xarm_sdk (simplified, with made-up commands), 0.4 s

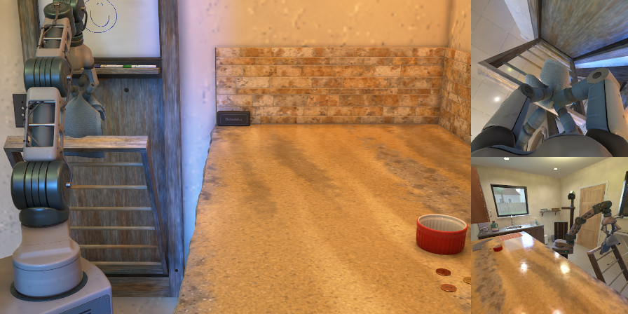R 433 482 1239, 17 23 -96, 54 -84 -11, 8, tips 0 -7 155, 20 0 125, 0 20 158, -20 0 125. Camera -441 -1071 1526, 67 69 -27, 71 -70 0
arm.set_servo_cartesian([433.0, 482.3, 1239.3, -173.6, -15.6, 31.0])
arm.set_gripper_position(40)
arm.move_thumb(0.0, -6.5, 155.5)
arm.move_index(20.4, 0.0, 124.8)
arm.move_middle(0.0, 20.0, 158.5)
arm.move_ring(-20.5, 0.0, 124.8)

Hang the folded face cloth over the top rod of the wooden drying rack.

arm.set_servo_cartesian([425.2, 474.6, 1230.9, -175.3, -11.6, 31.9])
arm.set_gripper_position(0)
arm.move_thumb(0.0, 0.1, 151.9)
arm.move_index(20.4, 0.0, 125.2)
arm.move_middle(0.0, 5.8, 151.5)
arm.move_ring(-20.4, 0.0, 125.2)
